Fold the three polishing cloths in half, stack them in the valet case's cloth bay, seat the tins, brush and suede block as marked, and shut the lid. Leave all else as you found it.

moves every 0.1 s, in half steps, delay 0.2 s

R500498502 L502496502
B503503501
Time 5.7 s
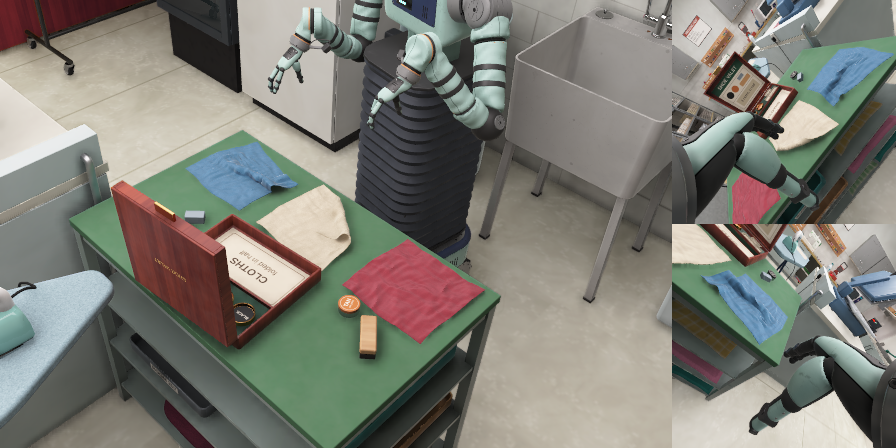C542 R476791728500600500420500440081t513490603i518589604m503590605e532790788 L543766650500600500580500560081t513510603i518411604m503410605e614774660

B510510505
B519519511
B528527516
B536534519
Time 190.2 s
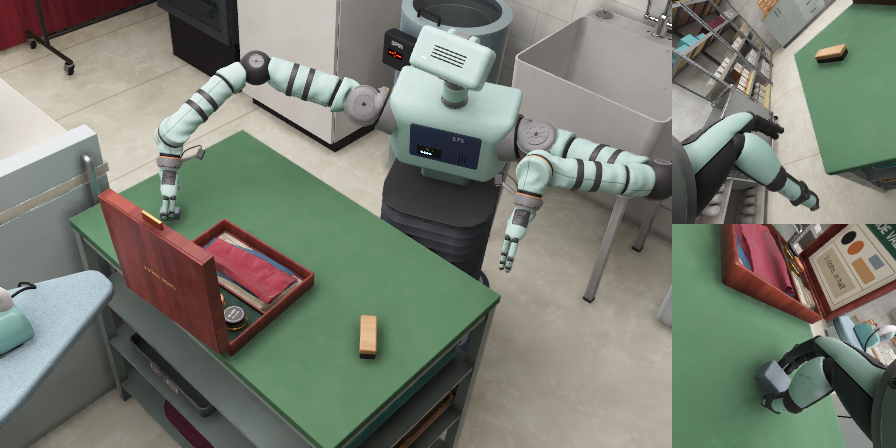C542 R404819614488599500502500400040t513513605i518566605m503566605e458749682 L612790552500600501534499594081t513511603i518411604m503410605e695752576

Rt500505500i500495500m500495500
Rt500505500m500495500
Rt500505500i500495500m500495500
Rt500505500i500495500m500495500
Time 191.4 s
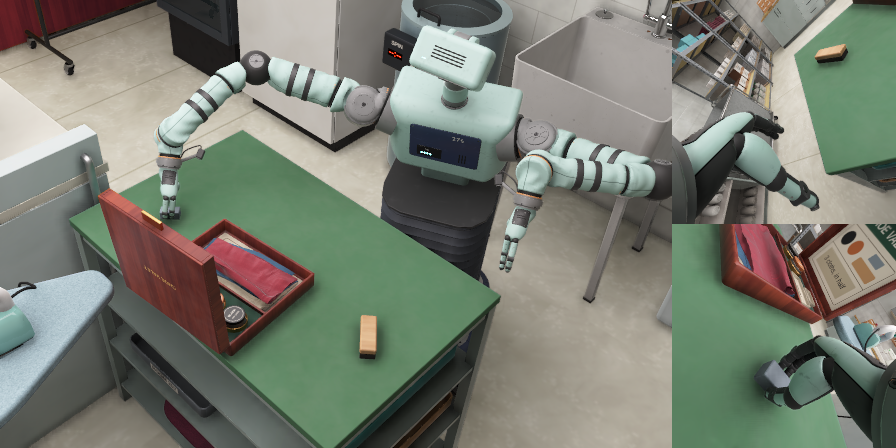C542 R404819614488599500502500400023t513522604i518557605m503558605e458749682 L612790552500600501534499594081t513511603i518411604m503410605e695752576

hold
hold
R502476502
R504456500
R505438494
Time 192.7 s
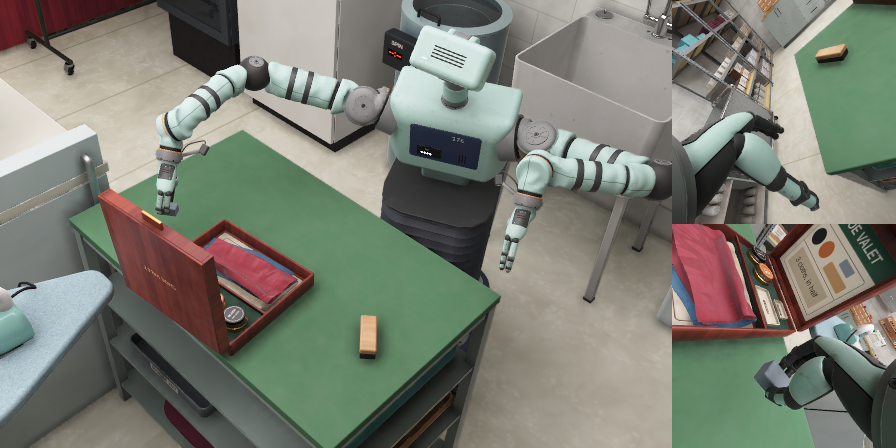C542 R407801595489599503484501401022t513522604i517557605m503557605e456752676 L612790552500600501534499594081t513511603i518411604m503410605e695752576

R521494400498528502500
R521496402500526502500
R521496402500526502500
R521496402500528502500
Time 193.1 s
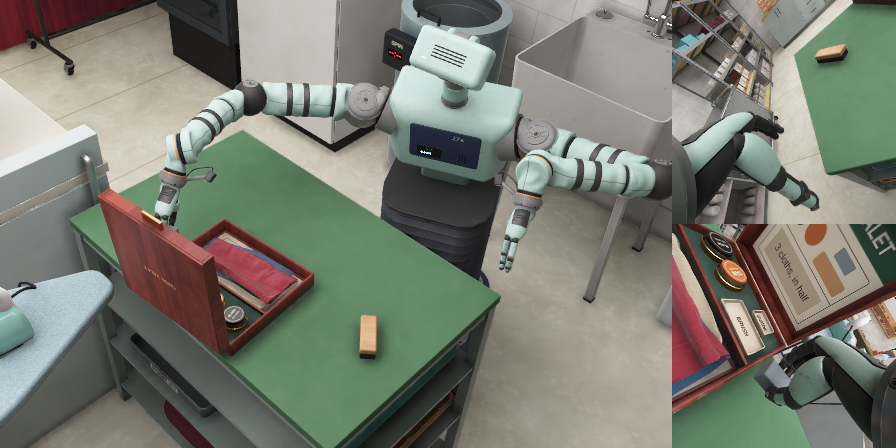C542 R411801573489599505463500407022t513522604i517557605m503557605e455760659 L612790552501600501534499594081t513511603i518411604m503410605e695752576

R521498404498528502500
R519506418498524502500
R515514437500518502500
R510520463500510502500
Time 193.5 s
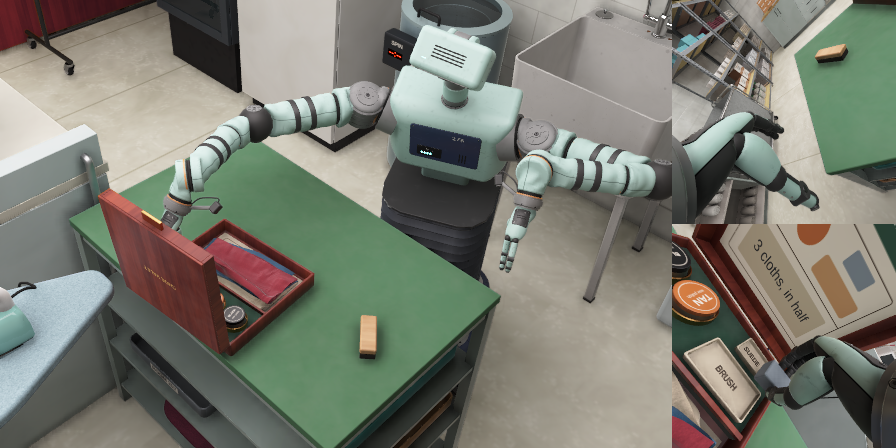C542 R415801551491599507444501417022t513522604i517557605m503557605e462764635 L612790552501600501534499594081t513511603i518411604m503410605e695752576

R506522483
R502514496
hold
hold
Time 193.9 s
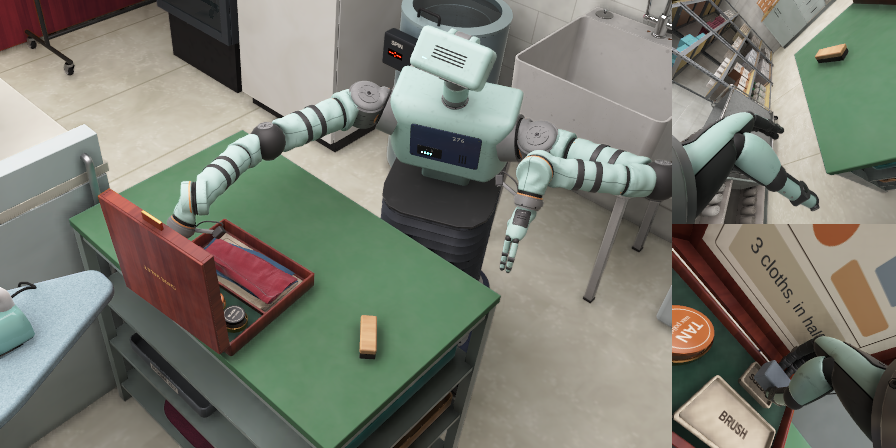C542 R417806541491599508437501422022t513522604i517557605m503557605e469766622 L612790552500600501534499594081t513511603i518411604m503410605e695752576

R504496504500500502500t500516496m501494498
hold
hold
hold
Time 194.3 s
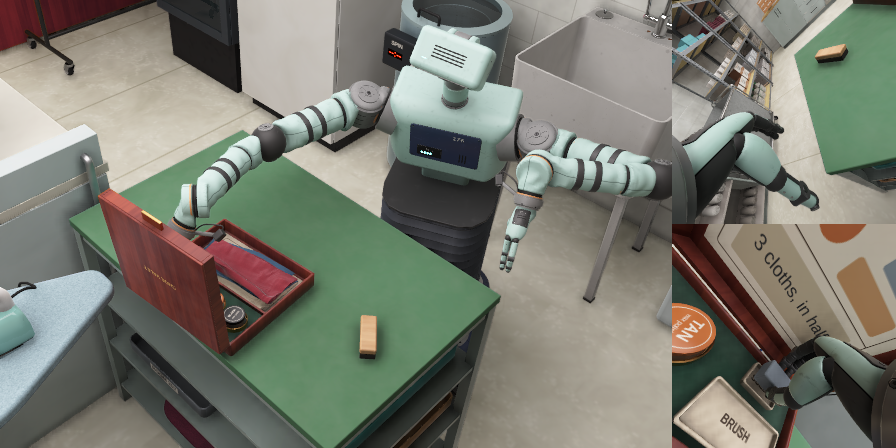C542 R417807541491599508437500422022t513522604i517557605m503557605e469766622 L612790552500600501534499594081t513511603i518411604m503410605e695752576

hold
hold
R506496505
hold
hold
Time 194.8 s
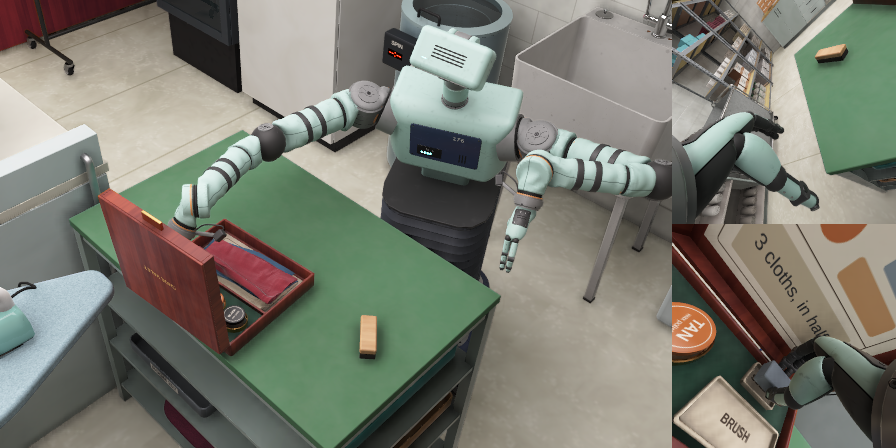C542 R417807541490599508437500422022t512522605i517556605m504557605e469766622 L612790552500600501534499594081t513511603i518411604m503410605e695752576

hold
R504500504
R504504504500502500500
R502504504
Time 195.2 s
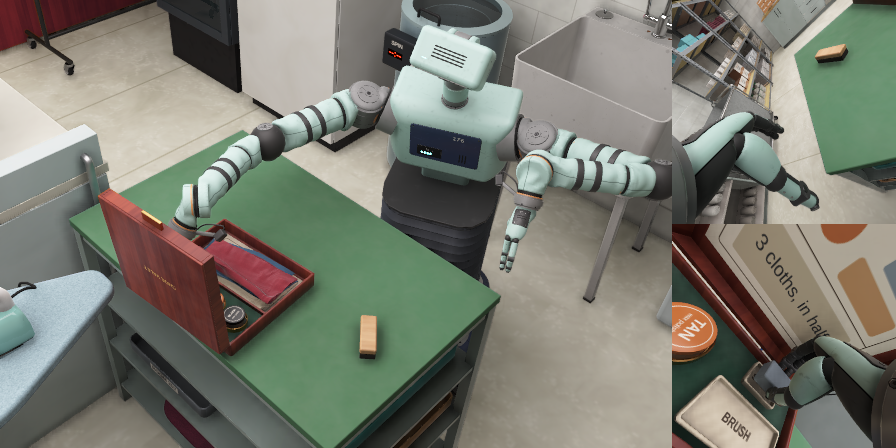C542 R417807541490599508437500422022t512522605i517556605m504557605e469766623 L612790552500600501534499594081t513511603i518411604m503410605e695752576

R504502504
R504504504
R502506504
R504508502
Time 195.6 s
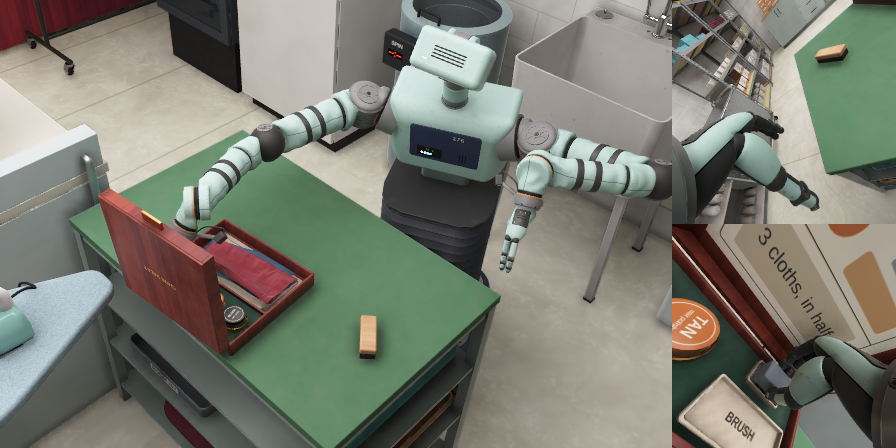C542 R417809541490599508436500423022t512522605i517556605m504557605e469767623 L612790552500600501534499594081t513511603i518411604m503410605e695752576

R504506502
R504508504
R502508504t503516496
hold
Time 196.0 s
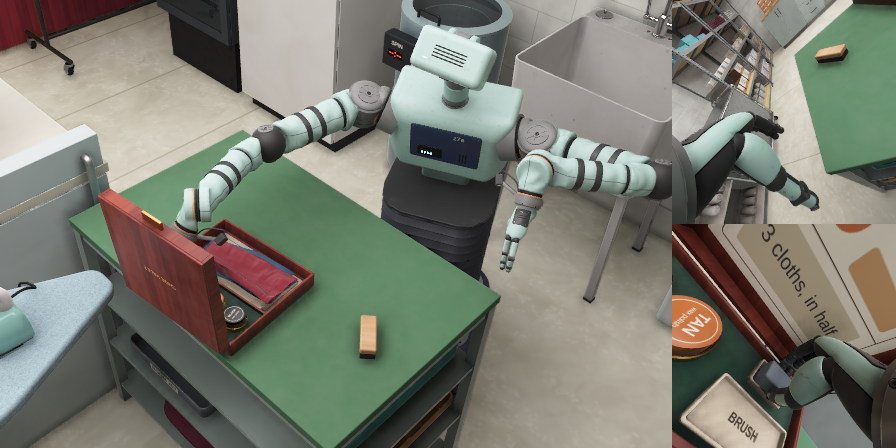C542 R417810541490599508437500423022t511522604i517557605m504557605e469768622 L612790553500600501534499594081t513511603i518411604m503410605e695752576

hold
R500498504
R500488504
R502482504t504516496
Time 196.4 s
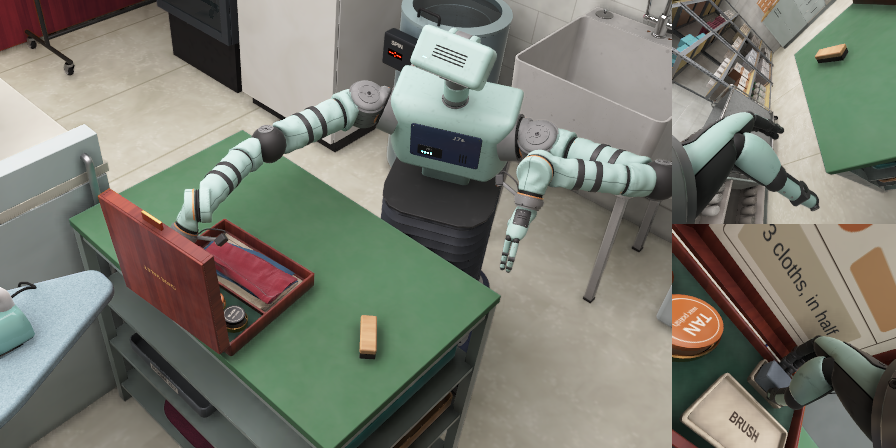C542 R417810541490599508437500423022t511522604i517556605m504558605e469768622 L612790552500600501534499594081t513511603i518411604m503410605e695752576

R504478504
R504482504
hold
hold
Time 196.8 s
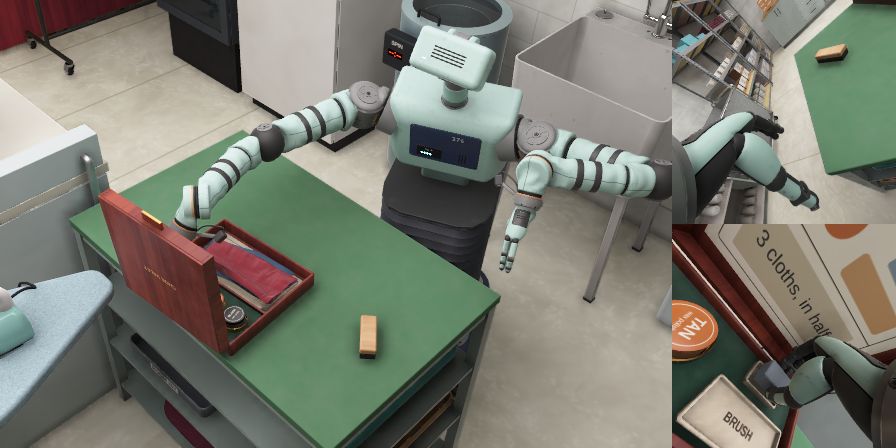C542 R417807541490599508436500423022t513522605i517557605m504557605e469767623 L612790552500600501534499594081t513511603i518411604m503410605e695752576

hold
hold
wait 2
R502498504500496500500
R500502504500494498500
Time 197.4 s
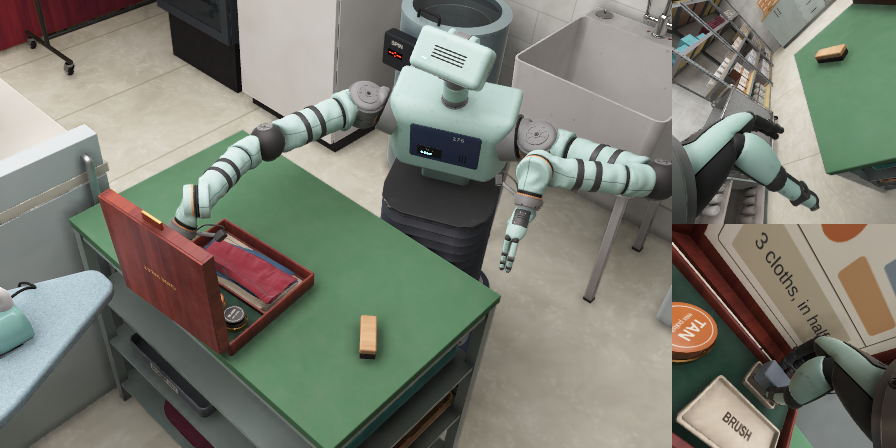C542 R417807541490599508437500423022t513522605i517557605m504557605e469767623 L612790552500600501534499594081t513511603i518411604m503410605e695752576

R502504502
R504504502
R504504504
R502506504
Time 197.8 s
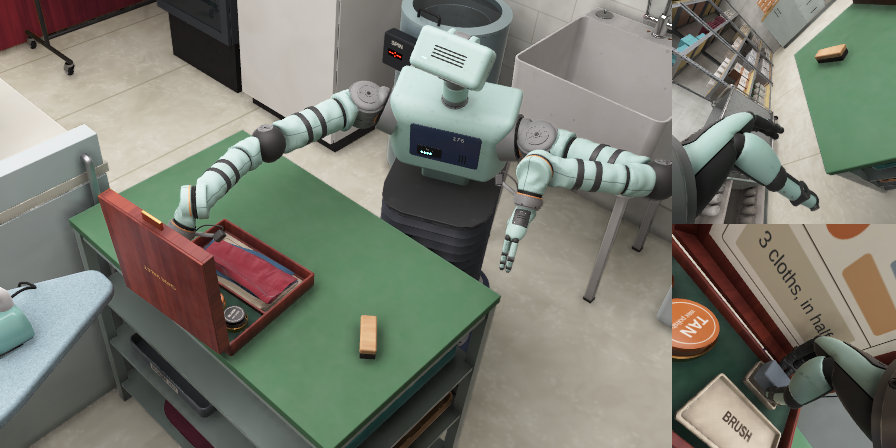C542 R417809541491599508439501421022t513522605i517557605m504557605e469767622 L612790552500600501534499594081t513511603i518411604m503410605e695752576

R502506504
R504506504
R504504504t501516495i500491498
R504502504
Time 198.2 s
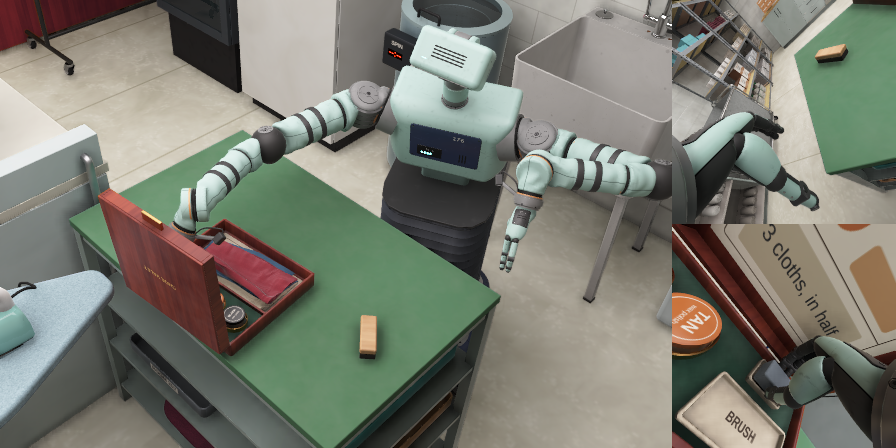C542 R417811541491599508439501421022t513522605i517557605m504557605e469768622 L612790552500600501534499594081t513511603i518411604m503410605e695752576

hold
hold
hold
Rt500508498i500495499m500497499
R502494504t500500501i499500500m500499500
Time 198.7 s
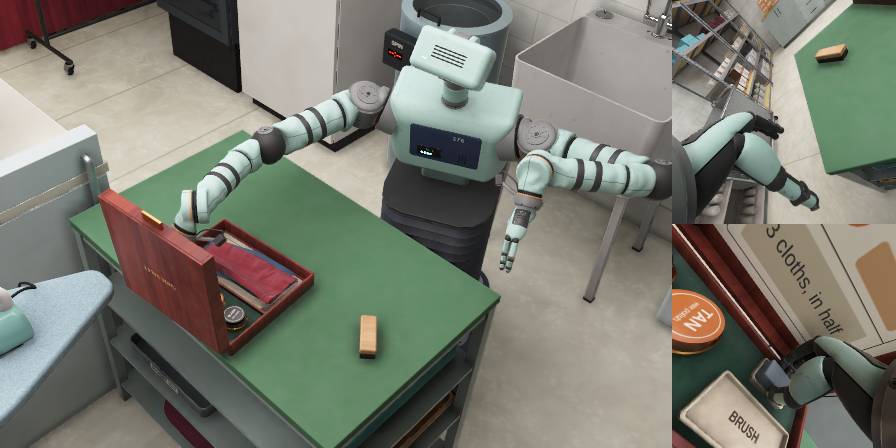C542 R417812541491599508439501421023t513522605i518557605m504557605e469769622 L612790552500600501534499594081t513511603i518411604m503410605e695752576

R502492504t500499500i500501500m500501500
R504492504t500499500i500502500m500502500
R504486504t500499499i500502500m500503500
R504476504t500498500i500503500m500503500
R504464504t500495500i500505500m500504500
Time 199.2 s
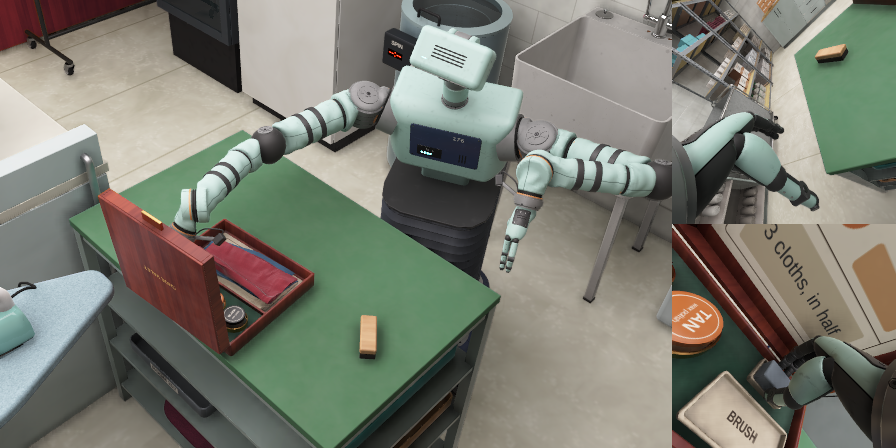C542 R417810541491599508439501421028t513519605i518559605m504559605e469768622 L612790552500600501534499594081t513511603i518411604m503410605e695752576

R508454505t500496500i500503500
R528448515498496500500e476476534
R553452530498494498500
R571466546498492498500
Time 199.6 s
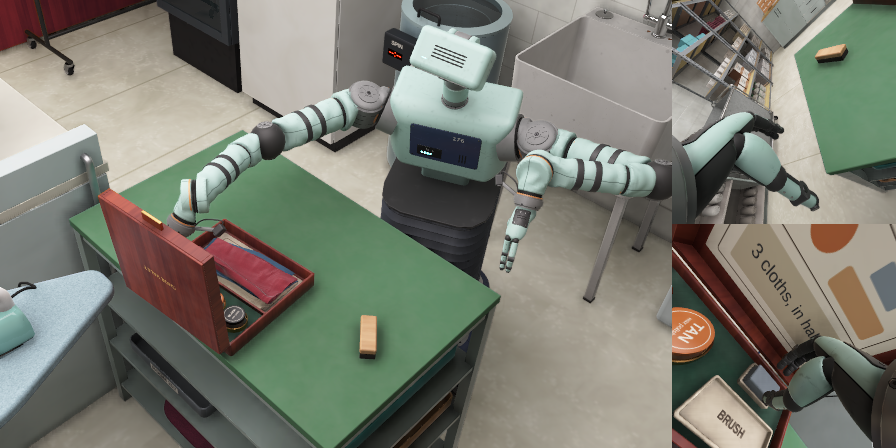C542 R418803541491599507439500421035t513516605i518563605m504563606e469765623 L612790552500600501534499594081t513511603i518411604m503410605e695752576

R585478552498492496500
R593486553499492494500
R593486553499490494500
R593488553500490496500
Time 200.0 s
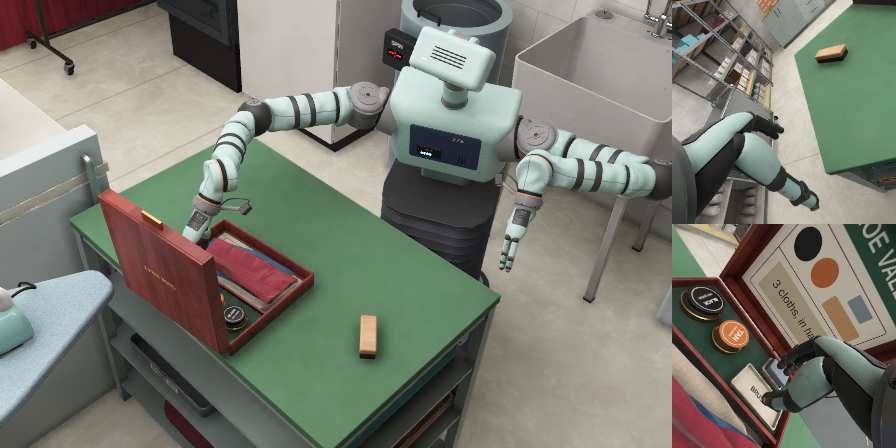C542 R434797551492600505444499417036t513515605i518563605m504563606e460761640 L612790553500600501534499594081t513511603i518411604m503410605e695752576

R593488553500490496500
R591488552499490494500
R591486552499490494500
R591486552501490494500
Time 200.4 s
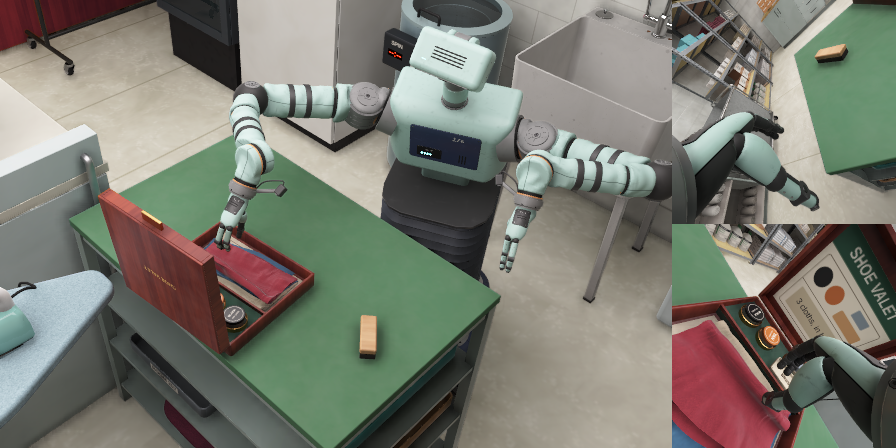C542 R456794564493600503451499413036t513515605i518563605m504563606e456755656 L612790552500600501534499594081t513511603i518411604m503410605e695752576

R593486553501492494500
R593486551499492494500
R591486550498490496500
R591486552500490496500
